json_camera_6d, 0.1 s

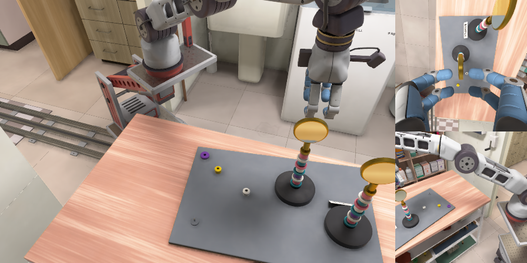R 253 -51 628, 9 70 70, -22 70 -68, 26, tips 18 -21 130, 18 20 130, -18 21 130, -18 -21 130. Base. Camera 1607, -7 -70 -71
{"arm": {"position": [0.253, -0.051, 0.628], "rotation": [0.971, 0.091, -0.220, -0.219, 0.704, -0.675], "gripper": 0.026, "thumb": [0.018, -0.021, 0.130], "index": [0.018, 0.020, 0.130], "middle": [-0.018, 0.021, 0.130], "ring": [-0.018, -0.021, 0.130]}, "base": [0.000, 0.000, 0.000]}

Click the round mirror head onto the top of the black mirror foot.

{"arm": {"position": [0.252, -0.057, 0.621], "rotation": [0.972, 0.094, -0.217, -0.219, 0.706, -0.673], "gripper": 0.036, "thumb": [0.018, -0.026, 0.131], "index": [0.018, 0.026, 0.130], "middle": [-0.018, 0.026, 0.131], "ring": [-0.018, -0.026, 0.130]}, "base": [0.000, 0.000, 0.000]}
